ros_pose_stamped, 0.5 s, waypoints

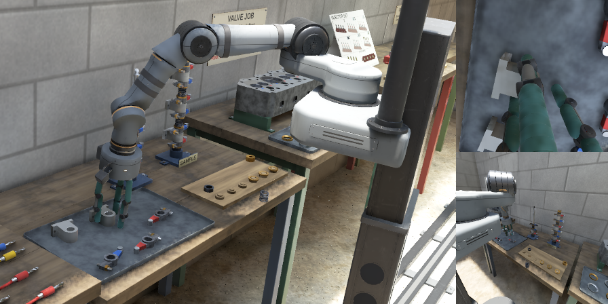R 567 243 28, 12 -3 -99, -70 -71 -6, 56. Base. Camera -172 1478 812, 31 -87 -37, -92 -38 12
pose: {position: {x: 0.5669, y: 0.2434, z: 0.0285}, orientation: {x: -0.923, y: 0.379, z: -0.062, w: 0.010}}
gripper: {position: 0.0556}
base: {forward: 0.0000, left: 0.0000, turn_left: 0.000}

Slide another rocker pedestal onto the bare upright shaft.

pose: {position: {x: 0.5668, y: 0.2435, z: 0.0285}, orientation: {x: -0.923, y: 0.379, z: -0.061, w: 0.010}}
gripper: {position: 0.0371}
